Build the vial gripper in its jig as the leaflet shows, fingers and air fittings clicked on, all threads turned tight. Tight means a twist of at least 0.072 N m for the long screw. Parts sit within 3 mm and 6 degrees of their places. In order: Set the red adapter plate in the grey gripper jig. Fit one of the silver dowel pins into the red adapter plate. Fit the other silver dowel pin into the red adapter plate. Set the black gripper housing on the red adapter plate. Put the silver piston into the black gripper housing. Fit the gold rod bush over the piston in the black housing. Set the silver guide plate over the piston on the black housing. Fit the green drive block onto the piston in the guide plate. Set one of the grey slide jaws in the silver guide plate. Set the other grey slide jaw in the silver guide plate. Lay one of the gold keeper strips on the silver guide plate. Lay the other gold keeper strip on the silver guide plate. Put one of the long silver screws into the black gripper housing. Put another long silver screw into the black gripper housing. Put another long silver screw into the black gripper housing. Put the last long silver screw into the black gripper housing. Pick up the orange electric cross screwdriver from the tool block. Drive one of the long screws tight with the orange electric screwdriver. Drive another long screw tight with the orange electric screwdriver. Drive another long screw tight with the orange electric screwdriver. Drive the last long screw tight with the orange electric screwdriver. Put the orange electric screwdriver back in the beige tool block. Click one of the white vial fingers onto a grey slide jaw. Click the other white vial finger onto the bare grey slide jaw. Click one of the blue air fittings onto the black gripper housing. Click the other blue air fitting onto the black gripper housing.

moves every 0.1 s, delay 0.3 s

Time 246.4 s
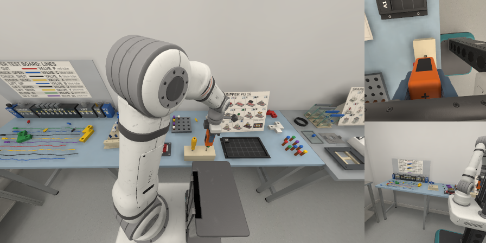C546 R540638353500600499501499400042e491525295 E410546

R454468525501505500500
R443475523500506500500
R437484519500506500500
R434492514500505500500
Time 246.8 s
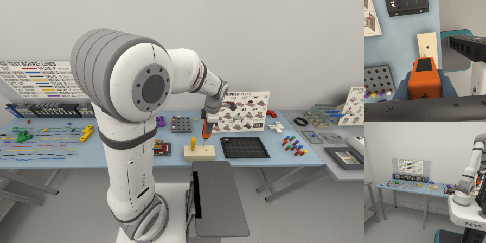C546 R533623357500600500498500400042e484523290 E410546

R433497511501505500500
R432501508501505501500
R431503507501506501500
R431504506500506501500
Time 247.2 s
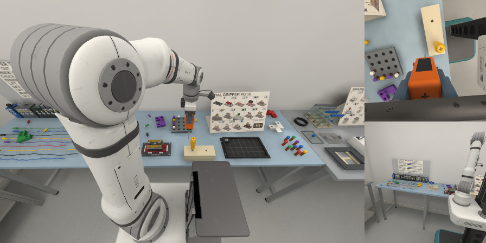C546 R505616366501600500490500401042e474521284 E410546

R431505505500506500500
R432507503500506500500
R434509501500505500500
R442512500500504501500
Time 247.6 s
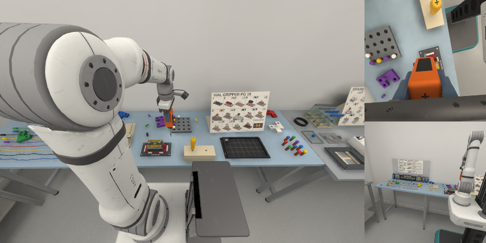C546 R481617368500600500483501402042e471520283 E410546

R453514500500504501500
R473511500
R490506500
hold
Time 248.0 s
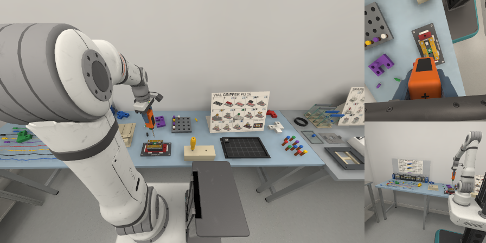C546 R453621368501600500475500403042e466521286 E410546

hold
hold
hold
R500504500501500500500
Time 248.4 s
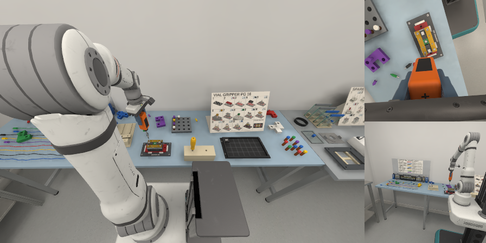C546 R448624368500600500473500404042e465521287 E410546

R499509500
R499510499
R499507500
R500505500
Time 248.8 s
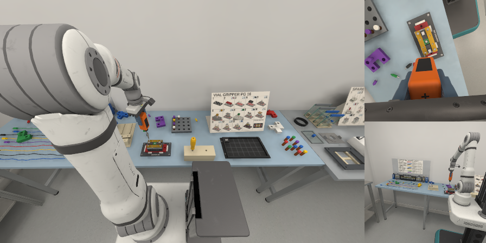C546 R448625368500600501473501404042e465521287 E410546

R500504500
R500504500
R500505500
R500506500
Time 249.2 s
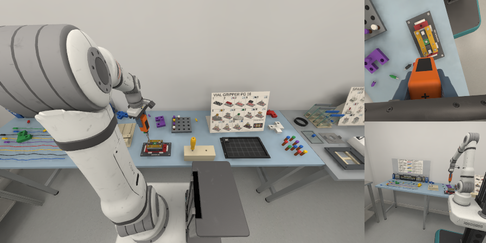C546 R448628368500600501473501404042e465522289 E410546

R500507500
hold
hold
R500508500
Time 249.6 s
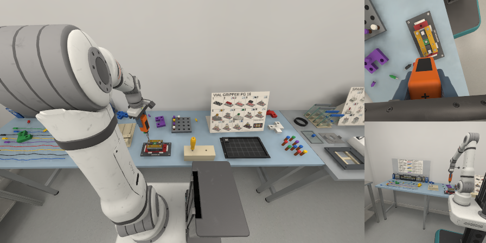C546 R448628368500600501473501404042e465522290 E410546

hold
hold
hold
hold
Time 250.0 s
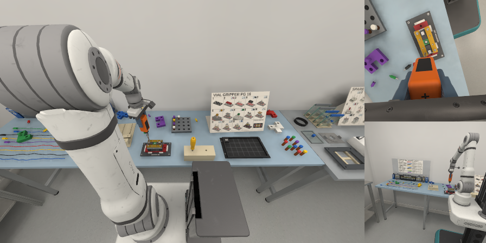C546 R448628368500600501474501404042e465522290 E410546

hold
hold
R500507501
hold
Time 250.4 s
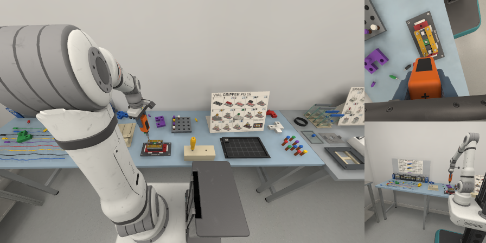C546 R448629368500600501474501404042e465522290 E410546

R500507500
hold
R500507500
R500507500
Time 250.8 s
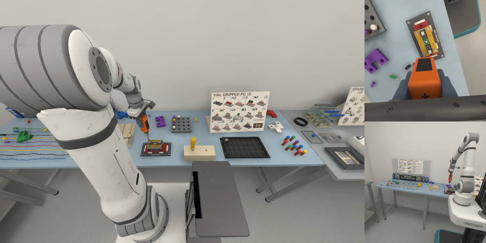C546 R448629369500600501474501404042e465522290 E410546

hold
R499507500
hold
R500507500
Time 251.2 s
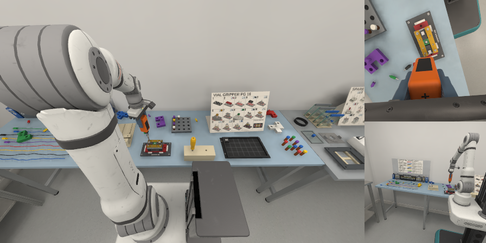C546 R448629368500600501473501404042e465522290 E410546

R500507500
hold
hold
hold
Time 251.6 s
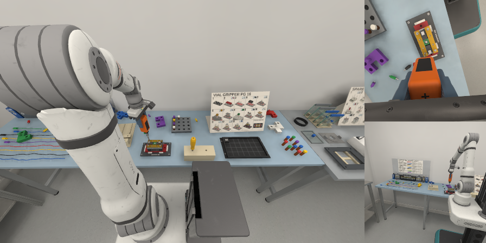C546 R448629368500600501474501404042e464522290 E410546

hold
hold
hold
hold
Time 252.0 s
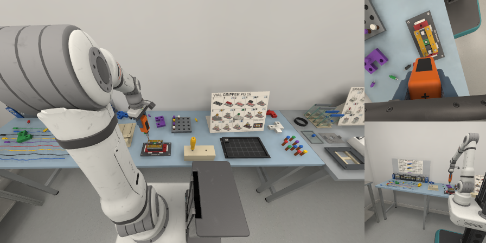C546 R448629368500600501474501404042e464522290 E410546

hold
R500506500
hold
hold
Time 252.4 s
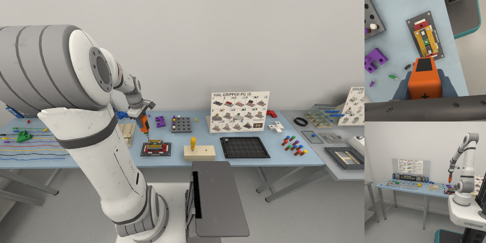C546 R448629368500600501475501403042e464522290 E410546

hold
hold
hold
hold
hold
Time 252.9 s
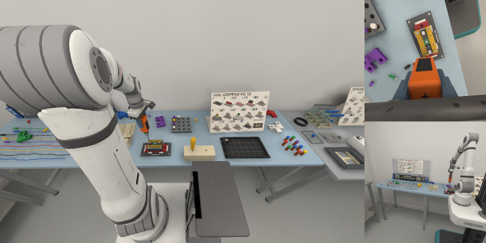C546 R448629368500600501475501403042e464522291 E410546

R500501500500497500500
R500496500500491500500
R500491500500487500500
R500486500500487501500
R500482500500492501500
R502480500500497500500
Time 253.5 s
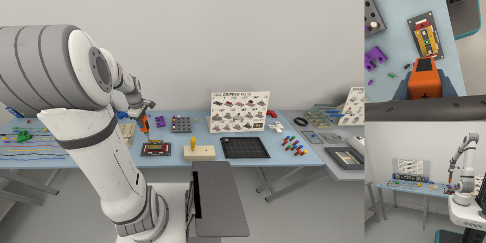C546 R448629368500600501483501401042e465522289 E410546

R515485499
R529493500
R538499500
R537501500
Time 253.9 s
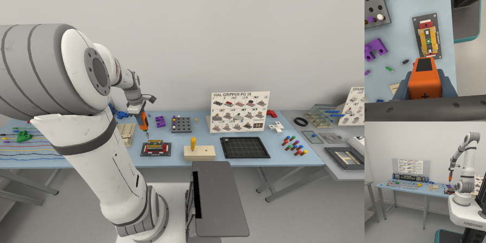C546 R448623368500600501493501400042e465521286 E410546

R529505499
R521510500
R511509500
R504505500
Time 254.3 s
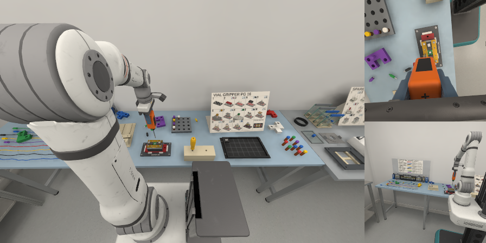C546 R463622368500600501492501400042e468521285 E410546

hold
hold
hold
R500503500
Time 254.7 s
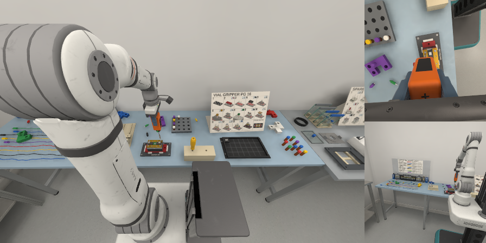C546 R467625368500600501492501400042e469521286 E410546

R500507501
R501508501
R500506500
R500504499
R500504500
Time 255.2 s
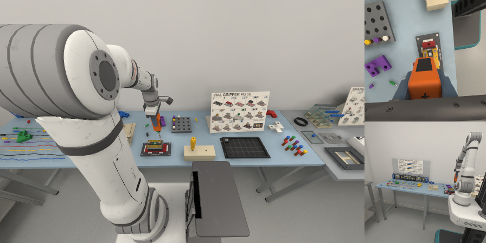C546 R467626369500600501492501400042e469521287 E410546

R500505500
R500507500
hold
hold
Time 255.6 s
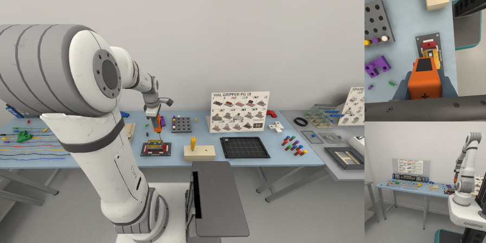C546 R467628369500600501492501400042e469521288 E410546

hold
R500507500
hold
hold
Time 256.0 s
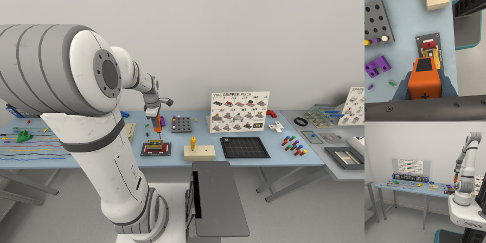C546 R467628369500600501492501400042e469521289 E410546

R500507501
hold
R500507500
hold
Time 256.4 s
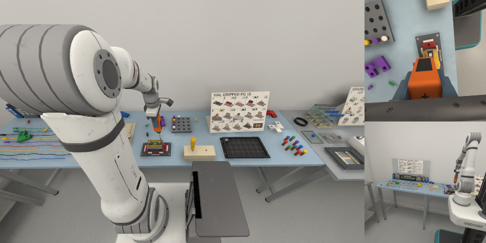C546 R467628369500600501493501400042e469521289 E410546

R500507500
hold
hold
R500507500
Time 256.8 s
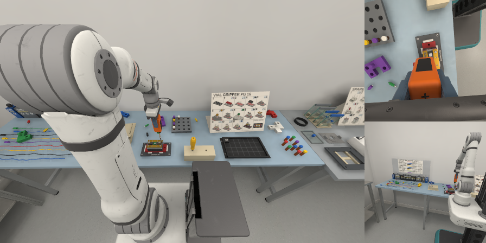C546 R467629369500600501493501400042e469521289 E410546

R500507500
hold
R500507500
hold
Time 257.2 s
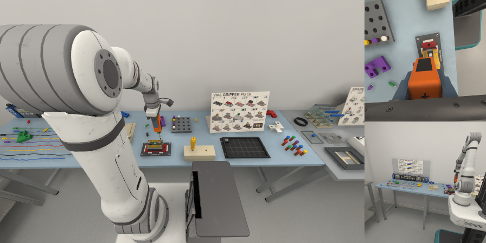C546 R467629369500600501493501400042e469521289 E410546

R500507501
hold
R500507500
hold
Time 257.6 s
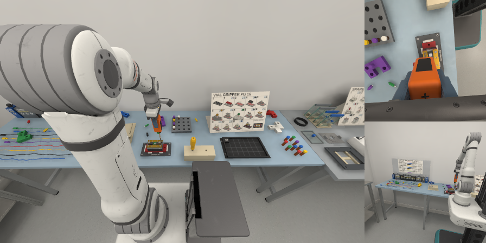C546 R467629369500600501493501400042e469521289 E410546

hold
hold
hold
hold
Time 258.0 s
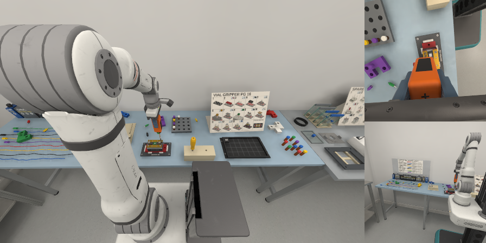C546 R467629369500600501493501400042e469521289 E410546

hold
hold
hold
hold
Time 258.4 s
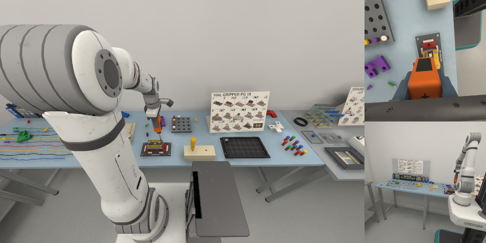C546 R467629369500600501493501400042e469521289 E410546

hold
hold
hold
hold
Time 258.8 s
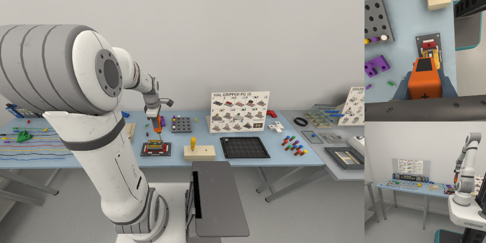C546 R467629369500600501495501400042e469521289 E410546

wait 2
R500501500500497500500
R500496500500491500500
R500491500500487500500
R500486500501487500500
R500482500501492500500
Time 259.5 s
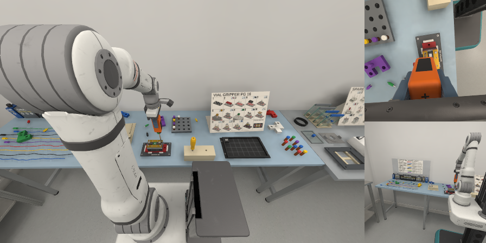C546 R467629369500600501495501400042e469521289 E410546

R500480498500497500500
R500485487
R499494476
R499505474
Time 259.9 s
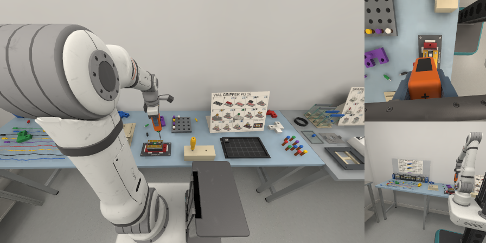C546 R467625368500600502511502401042e469521286 E410546

R500510482
R500509492
R500504497
R500501499
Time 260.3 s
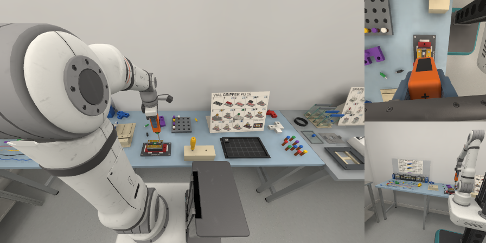C546 R467622361500600502512502401042e469520278 E410546

hold
hold
hold
R500503500
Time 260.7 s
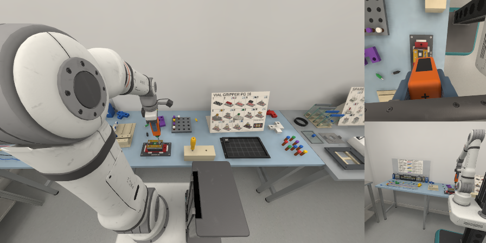C546 R467625359500600501512501401042e469520277 E410546

R500508500
R500509500
R500505500
R500503500
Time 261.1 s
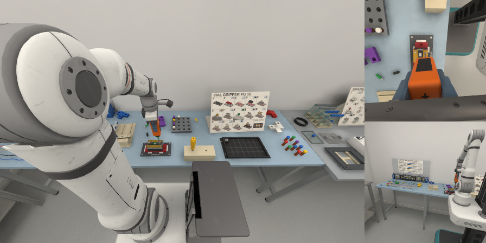C546 R467626359500600501512501401042e469520278 E410546

R500504500
R500506501
R500507501
hold
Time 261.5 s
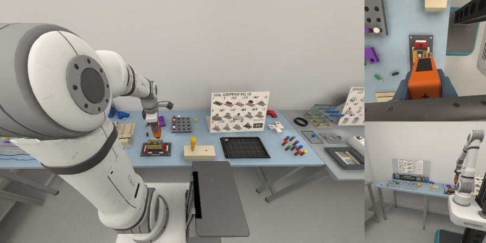C546 R467628359500600501512501401042e469520279 E410546

hold
R500507500
hold
R500508500
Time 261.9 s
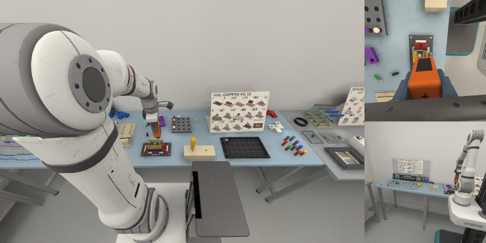C546 R467628359500600501512501401042e469520280 E410546

hold
hold
hold
hold
